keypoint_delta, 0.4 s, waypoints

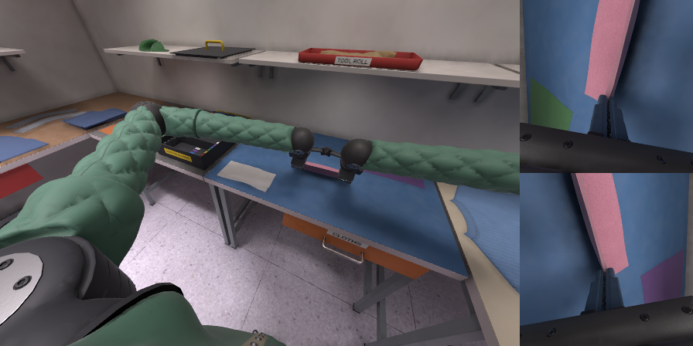R 334 460 524, 25 82 52, 36 -57 73, 2. L 182 460 599, 25 82 52, -36 57 -73, 2. Base. Camera 1273, 0 66 76, 100 0 0

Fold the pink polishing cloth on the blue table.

R482528459504495509507487514 L482528460507489514503493506 B500500500
